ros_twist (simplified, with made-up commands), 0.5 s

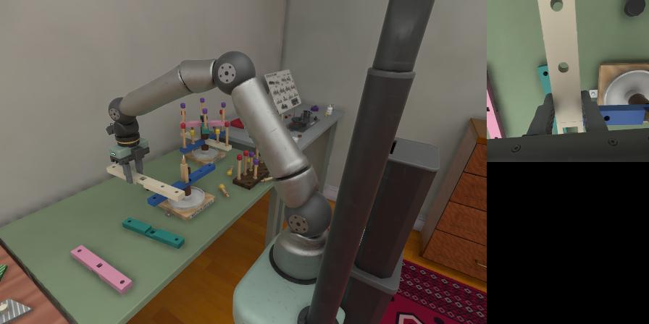R 593 100 169, 0 0 -100, 7 -100 0, 31. Base. Camera -98 526 618, 48 -75 -46, -83 -55 4

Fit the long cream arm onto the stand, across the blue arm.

twist: {linear: {x: -0.029, y: -0.186, z: 0.120}, angular: {x: -0.01, y: 0.00, z: -0.08}}
gripper: {position: 0.000}
cmd_vel: {linear: {x: 0.000, y: 0.000}, angular: {z: 0.000}}
